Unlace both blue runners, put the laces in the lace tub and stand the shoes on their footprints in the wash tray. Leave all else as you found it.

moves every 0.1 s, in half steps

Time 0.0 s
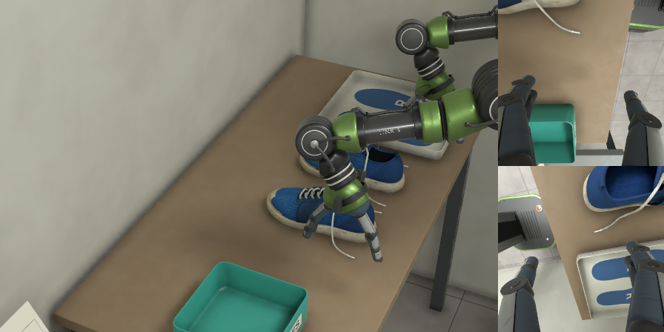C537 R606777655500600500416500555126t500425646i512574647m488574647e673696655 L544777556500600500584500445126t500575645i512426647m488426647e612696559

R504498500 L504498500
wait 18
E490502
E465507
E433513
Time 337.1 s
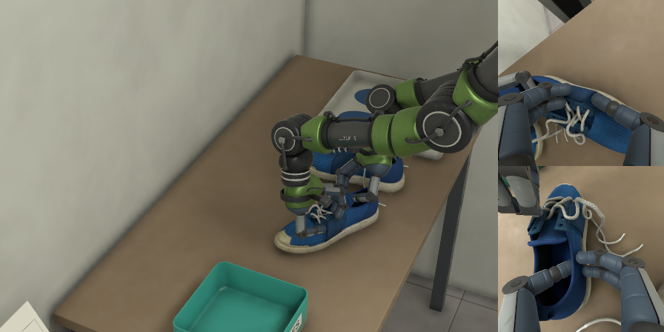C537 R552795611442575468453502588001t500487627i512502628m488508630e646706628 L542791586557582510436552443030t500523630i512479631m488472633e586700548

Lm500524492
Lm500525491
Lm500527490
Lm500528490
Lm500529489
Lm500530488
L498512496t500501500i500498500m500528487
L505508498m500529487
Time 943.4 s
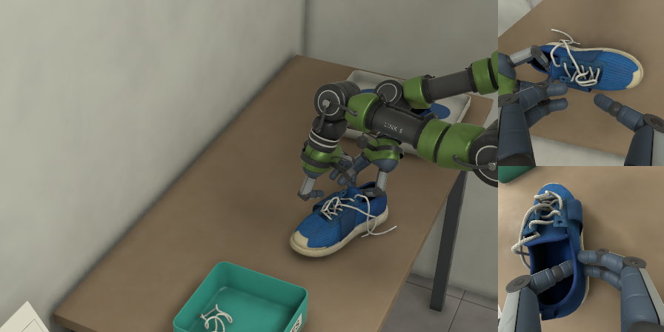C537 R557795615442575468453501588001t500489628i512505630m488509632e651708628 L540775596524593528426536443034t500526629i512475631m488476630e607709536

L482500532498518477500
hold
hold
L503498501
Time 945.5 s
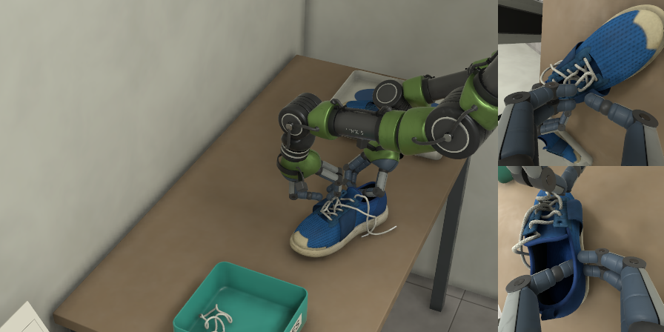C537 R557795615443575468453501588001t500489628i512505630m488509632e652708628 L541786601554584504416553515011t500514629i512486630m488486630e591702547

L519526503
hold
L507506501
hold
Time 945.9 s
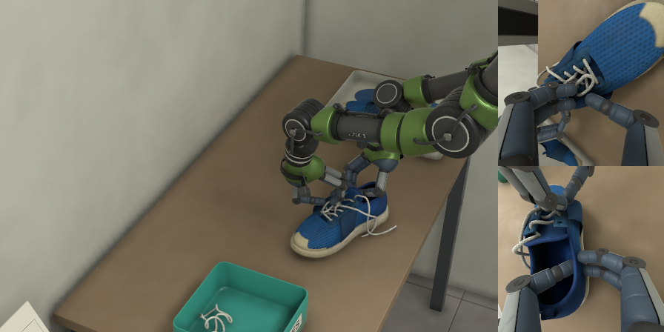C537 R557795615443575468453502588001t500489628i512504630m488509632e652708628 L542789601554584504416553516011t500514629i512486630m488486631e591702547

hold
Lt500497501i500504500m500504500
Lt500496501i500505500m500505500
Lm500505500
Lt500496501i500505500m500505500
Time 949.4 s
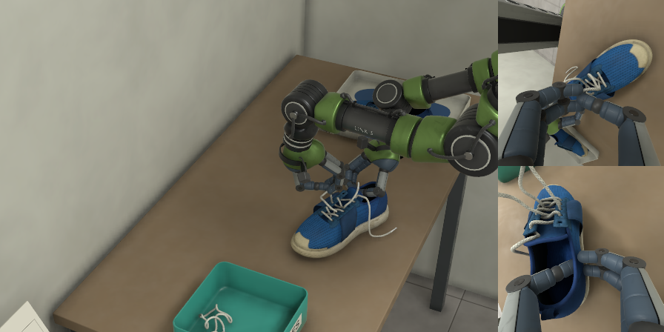C537 R557795615443575468452502588001t500489628i512504630m488509632e652708628 L541772591554584504416552516000t500503628i512494632m488500629e599706539

hold
hold
hold
L502500499
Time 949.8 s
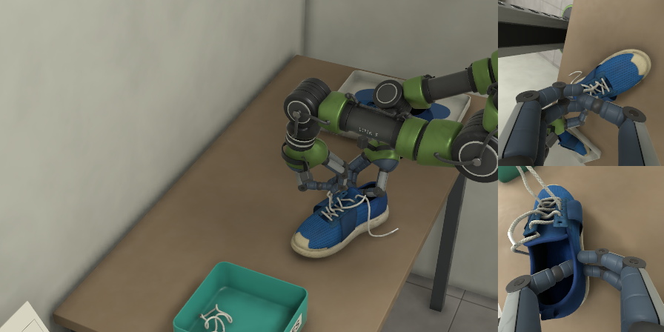C537 R557795615443575468452502588001t500489628i512504630m488509632e651708628 L542768586554584504416553516000t500503628i512494632m488500629e600707537

hold
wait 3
Lt500489491i500512492m500507495
L501502502t500503497i500499497m500493499
L503502503t500515500i500489498m500479501
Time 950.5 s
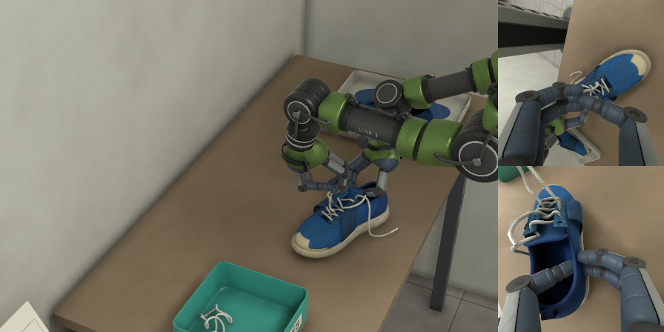C537 R557795615443575467452502588001t500489628i512504630m488509632e651708628 L542769586554584504416553516000t500504627i512494630m488497629e600707537

L504502505t500520501i500484499m500481501
L503488503t500523503i500480501m500482502
L501472502500498500500t500513502i500487501m500489501
L495468502498492501500
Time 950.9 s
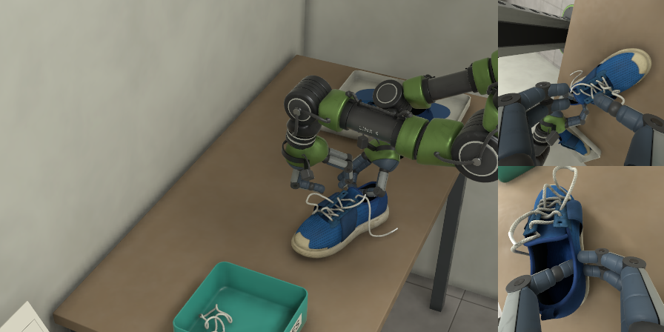C537 R557795615443575467452502588001t500489628i512504630m488509632e651708628 L542767587554584504416553515033t500526630i512475630m488477631e601707537

L490474507496484502500t500501500i500498500
L489492514495472502500
L492510521493464503500
L494522527491458504500
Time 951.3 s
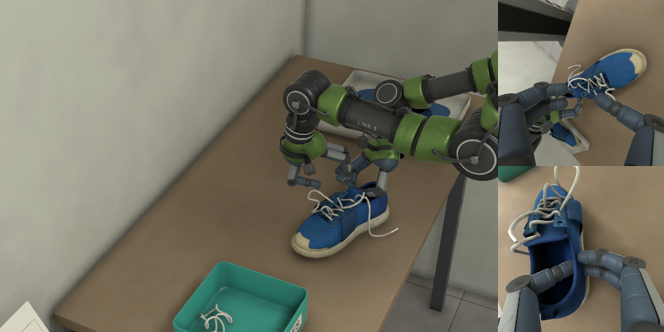C537 R557795615443575467452502588001t500489628i512504630m488509632e651708628 L540765588552585508415552503035t500527630i512475631m488475631e600707538

L493528529491456504500
L494528531491454504500
L493530529491454504500
L493530529491454504500
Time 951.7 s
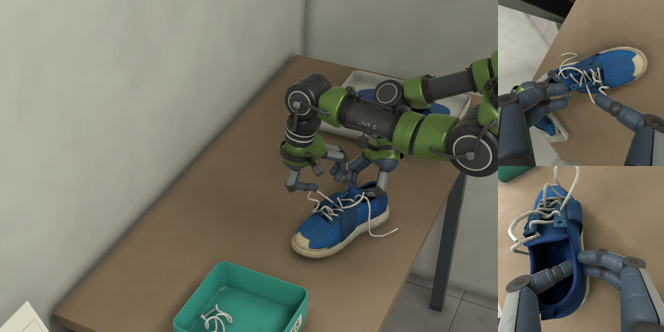C537 R557795615443575467452502588001t500489628i512504630m488509632e651708628 L539770593547586517416550480035t500527629i512475631m488475631e599706540

L495530528491454504500
L495530528491454504500
L495528528491456504500
L496520521493468503500
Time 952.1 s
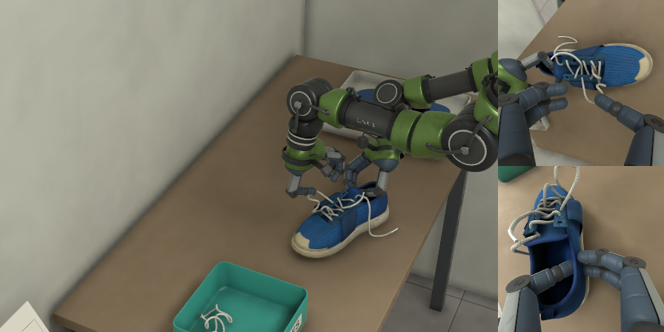C537 R557795615443575467452502588001t500489628i512504630m488509632e651708628 L538775599540589524424546454035t500527629i512475631m488475631e598705542

hold
hold
hold
hold
hold
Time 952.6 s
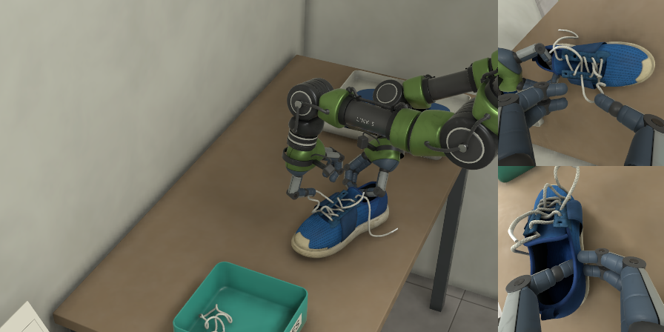C537 R557795615443575467452502588001t500489628i512504630m488509632e652708628 L537776600538589525426545450035t500527629i512475631m488475631e597705543

L505508502505488502500t500495500i500508500m500506499
L508518503511476504500i500510500
L510526502515464504500t500495500i500505500
L510528502518462505500t500495500i500505500m500505500
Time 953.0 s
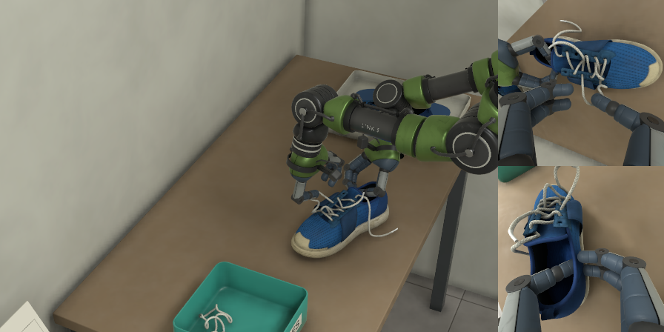C537 R557795615443575467452502588001t500489628i512504630m488509632e652708628 L538779600533588534432547443024t500522629i512482631m488480630e600706541

L511528504517462503500t500495500m500504500
L511528506517464503500t500499500i500501500m500501500
L512530508512472503500t500493497i500506498m500505498
L512532512510482502500t500497499i500502499m500502499
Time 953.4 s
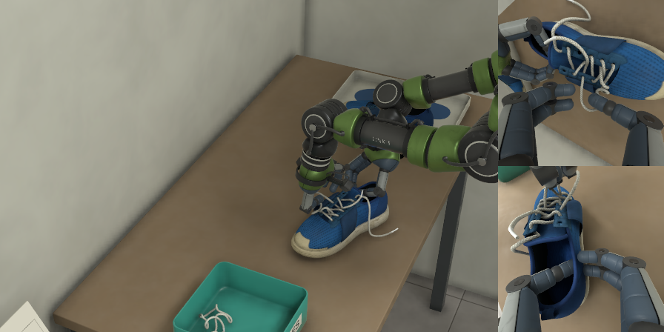C537 R557795615443575467452502588001t500489628i512504630m488509632e651708628 L540784602524585546443551436015t500517628i512485630m488484630e604708537

L511534515505490502500t500493497i500505498m500505498
L510532517t500501502i500498501m500499501
L507522515
L504512509
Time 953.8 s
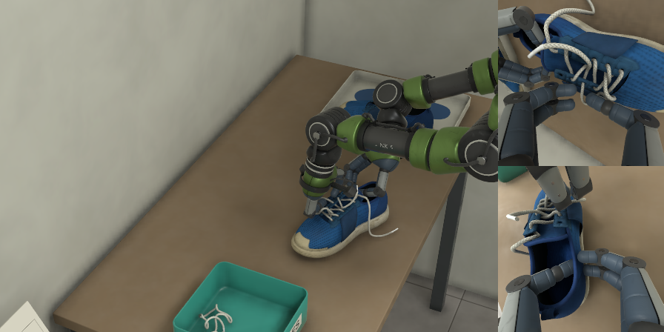C537 R557795615443575467452502588001t500489628i512504630m488509632e651708628 L541788604522585549444552435013t500515629i512485630m488485630e604708538

Lm500499501
Lt500501500
hold
Lt500501500
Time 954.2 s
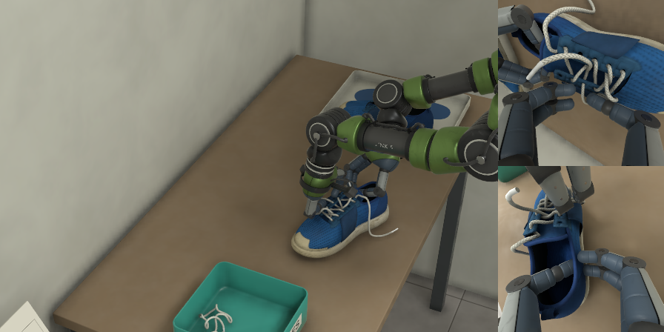C537 R557795615443575467452502588001t500489628i512504630m488509632e651708628 L541789604522585549444552435015t500516629i512485630m488484631e604708538

hold
Lt500496500i500505500m500505500
hold
Lt500495500i500505500m500505500
Lt500495500i500505500m500505500
Lt500495500i500505500m500505500
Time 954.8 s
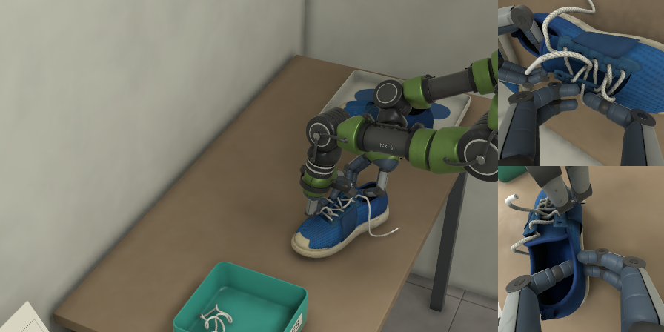C537 R557795615443575467452502588001t500489628i512504630m488509632e651708628 L541789604522585549444552435004t500511629i512490631m488489631e604708538

Lt500495500i500505500m500505500
Lt500495500i500501500m500505500
Lt500495500i500499500m500505500
Lt500495500m500505500
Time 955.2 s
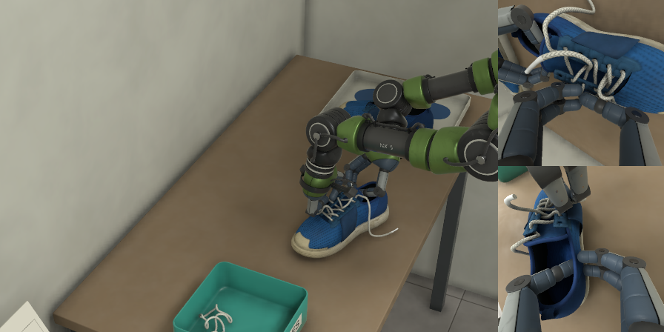C537 R557795615443575467452502588001t500489628i512504630m488509632e651708628 L541789604522585549444552435000t500506629i512493631m488494631e604708538

Lt500499499i500501499m500501499
Lt500494495i500507497m500506496
Lt500488490i500512494m500510493
Lt500484487i500515492m500513491
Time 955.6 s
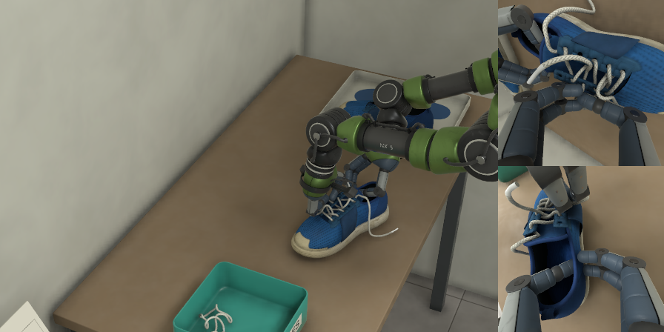C537 R557795615443575467452502588001t500489628i512504630m488509632e651708628 L541789604522585549444552435000t500503628i512494630m488497630e604708538

hold
Lt500487489i500513492
hold
hold
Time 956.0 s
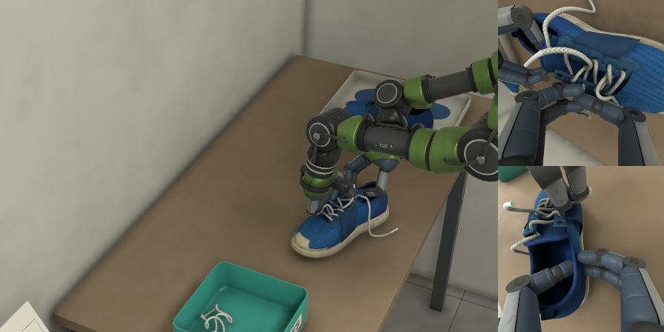C537 R557795615443575467452502588001t500489628i512504630m488509632e651708628 L541789604522585549444552435000t500502627i512494630m488499629e604708538

Lt500487490
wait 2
L500498500
L498492501
L496486502
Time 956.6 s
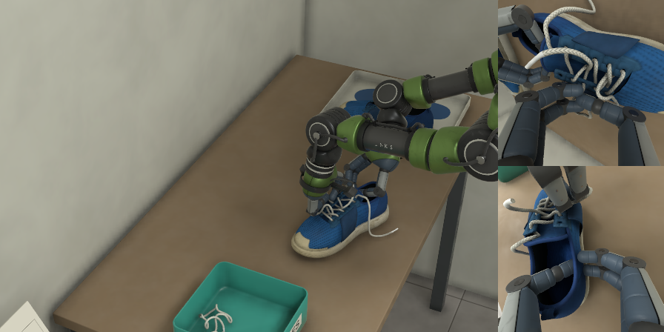C537 R557795615443575467452502588001t500489628i512504630m488509632e651708628 L541788604522585549444552435000t500502627i512494630m488499629e604708538

L494478505
L490470507
L486460508
L481450511
